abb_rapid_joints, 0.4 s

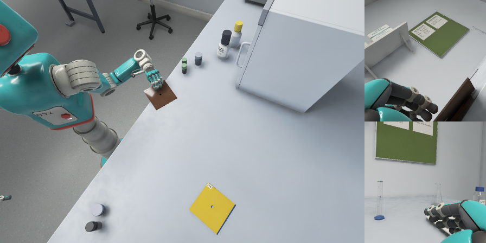R joints 31 50 -15 128 -124 41 -116, 378 -90 126, 30 84 -46, 91 -10 40, 63, tips 10 -8 81, 14 69 82, 3 70 83, -8 70 80, -19 69 68. L joints -25 -5 110 108 124 -89 -69, 40 364 21, 80 15 -58, -57 -10 -82, 12, tips 10 -19 82, 14 -41 83, 3 -41 83, -8 -41 80, -18 -41 72. Torso joints 316. Camera 519 346 606, -45 12 -88, 29 96 -2
T_ROB_R: MoveAbsJ [31.2,50.2,-14.6,128.4,-124.1,41.0,-116.4], vmax, fine, tool0;
T_ROB_R: g_MoveTo 63.4;
T_ROB_R: Set_thumb [9.8,-7.6,81.3];
T_ROB_R: Set_index [13.9,69.4,82.1];
T_ROB_R: Set_middle [2.6,69.8,82.7];
T_ROB_R: Set_ring [-8.3,70.1,80.3];
T_ROB_R: Set_little [-18.6,68.6,67.6];
T_ROB_L: MoveAbsJ [-24.5,-5.3,109.7,108.2,124.3,-89.0,-69.2], vmax, fine, tool0;
T_ROB_L: g_MoveTo 11.7;
T_ROB_L: Set_thumb [10.1,-19.4,82.3];
T_ROB_L: Set_index [13.7,-40.9,82.9];
T_ROB_L: Set_middle [3.0,-41.0,82.8];
T_ROB_L: Set_ring [-8.1,-40.9,80.5];
T_ROB_L: Set_little [-18.4,-41.3,71.9];
Set_torso [316.0];

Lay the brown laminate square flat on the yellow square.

T_ROB_R: MoveAbsJ [31.4,50.2,-14.6,128.4,-124.0,41.2,-116.3], vmax, fine, tool0;
T_ROB_L: MoveAbsJ [-23.2,-3.0,113.2,111.4,123.5,-89.6,-63.0], vmax, fine, tool0;
T_ROB_L: g_MoveTo 0.0;
T_ROB_L: Set_thumb [10.1,-28.2,82.4];
T_ROB_L: Set_index [13.7,-32.0,82.6];
T_ROB_L: Set_middle [3.0,-32.9,82.9];
T_ROB_L: Set_ring [-8.1,-32.6,80.5];
T_ROB_L: Set_little [-18.4,-34.7,71.9];
